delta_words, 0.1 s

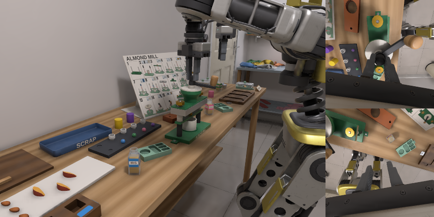R 244 102 1008, 0 100 0, 5 0 100, 34. L 108 158 861, 0 100 0, 68 -1 -73, 21. Base. Camera 1193, 0 31 95, 100 0 0

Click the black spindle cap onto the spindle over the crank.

L down 7 close 21 B500500500
